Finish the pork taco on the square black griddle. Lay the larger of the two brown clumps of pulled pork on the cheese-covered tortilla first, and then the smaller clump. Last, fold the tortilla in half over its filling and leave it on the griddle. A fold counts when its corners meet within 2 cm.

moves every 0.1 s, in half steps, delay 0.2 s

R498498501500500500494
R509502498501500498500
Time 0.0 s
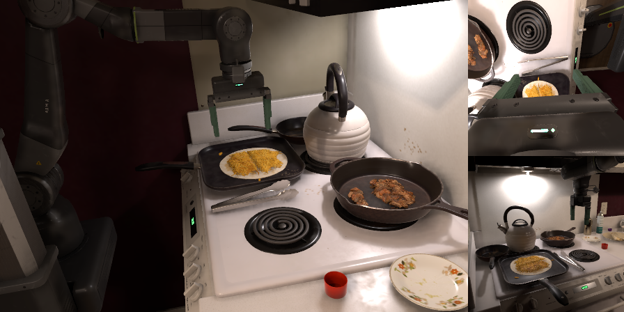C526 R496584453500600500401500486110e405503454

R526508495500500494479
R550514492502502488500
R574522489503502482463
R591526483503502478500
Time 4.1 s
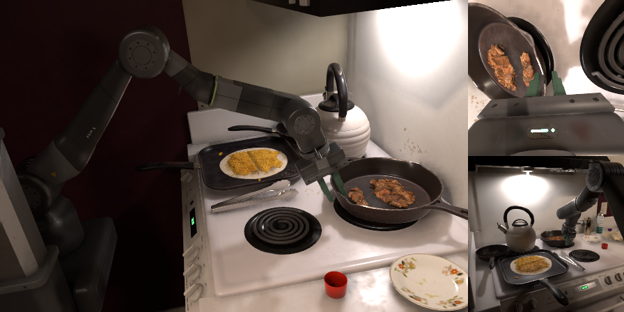C526 R551631448537593504408537491004e447533455

hold
hold
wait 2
R484498497
R469498491
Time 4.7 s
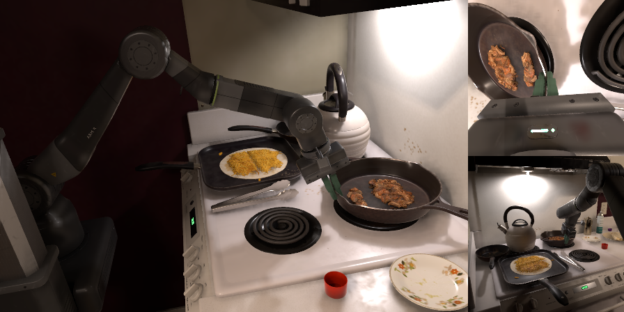C526 R550631448535593504407536491004e447533455

R451496483
R438494477
R428494470
R421494466
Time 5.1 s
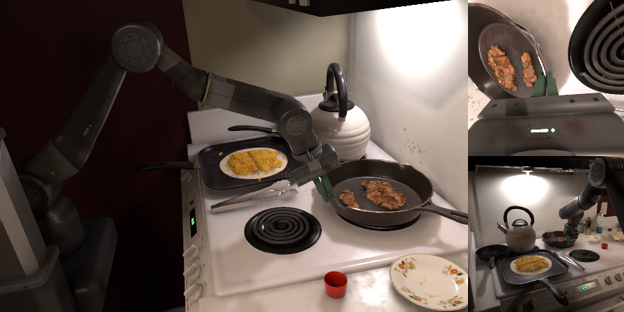C526 R543631445535593504407536490004e444529454

R419494465
R420494468
R419494469
R415494470
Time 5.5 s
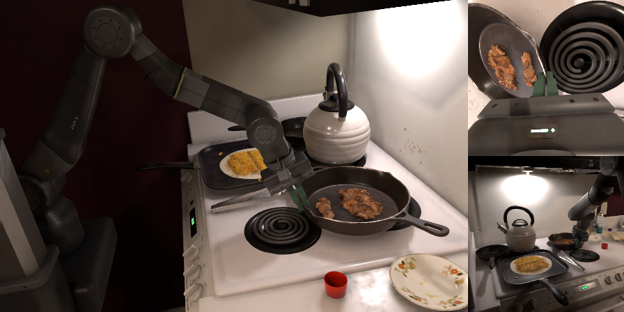C526 R526631438535594504407535490004e434520450

R412494472
R413494476
R415494478
R415494478
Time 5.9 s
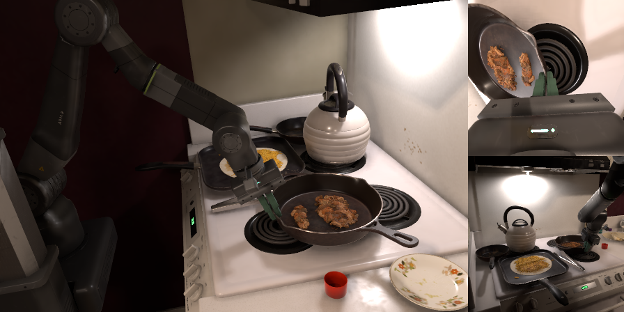C526 R506631431535594504407535490004e421511446

R423496479
R435498480
R452498486
R465500492501500496530
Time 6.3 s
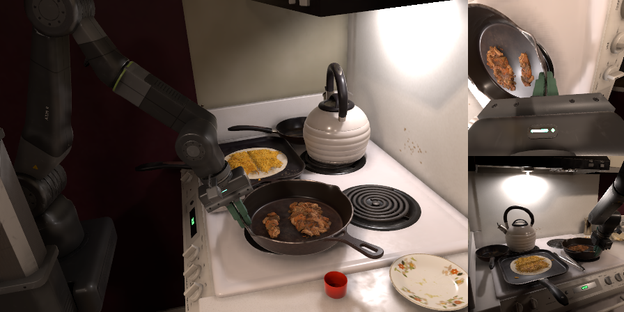C526 R490631426536593504407536490004e412506444

R480500496
hold
R498500501501502496500
hold
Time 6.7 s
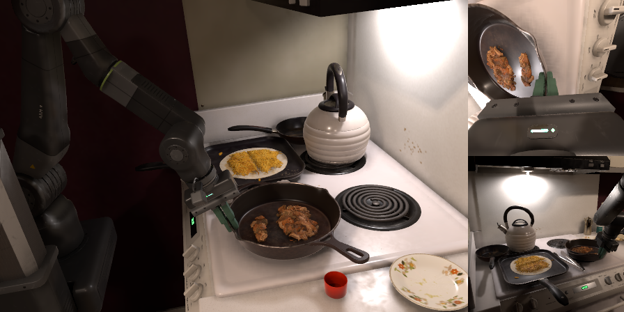C526 R485632425535593504407536489012e409505444

hold
hold
hold
R491482502
R487464500500500500506
